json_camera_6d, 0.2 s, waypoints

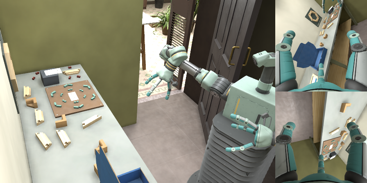R 91 -2 1390, -49 78 39, -87 -43 -25, 142, tips 0 -82 147, 71 41 147, -71 41 147. L 399 165 1083, -90 -14 41, 43 -13 89, 142, tips 0 82 147, 71 -41 147, -71 -41 147. Base. Camera 1013, 5 -84 -55
{"right": {"position": [0.091, -0.002, 1.390], "rotation": [0.026, 0.457, -0.889, -0.870, -0.429, -0.245], "gripper": 0.142, "thumb": [0.000, -0.082, 0.147], "index": [0.071, 0.041, 0.147], "middle": [-0.071, 0.041, 0.147]}, "left": {"position": [0.399, 0.165, 1.083], "rotation": [0.073, -0.982, -0.174, 0.430, -0.126, 0.894], "gripper": 0.142, "thumb": [0.000, 0.082, 0.147], "index": [0.071, -0.041, 0.147], "middle": [-0.071, -0.041, 0.147]}, "base": [0.000, 0.000, 0.000]}

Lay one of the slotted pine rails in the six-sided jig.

{"right": {"position": [0.092, -0.002, 1.388], "rotation": [0.026, 0.457, -0.889, -0.870, -0.428, -0.245], "gripper": 0.142, "thumb": [0.000, -0.082, 0.147], "index": [0.071, 0.041, 0.147], "middle": [-0.071, 0.041, 0.147]}, "left": {"position": [0.400, 0.166, 1.082], "rotation": [0.074, -0.982, -0.174, 0.429, -0.126, 0.894], "gripper": 0.142, "thumb": [0.000, 0.082, 0.147], "index": [0.071, -0.041, 0.147], "middle": [-0.071, -0.041, 0.147]}, "base": [0.000, -0.008, 0.004]}
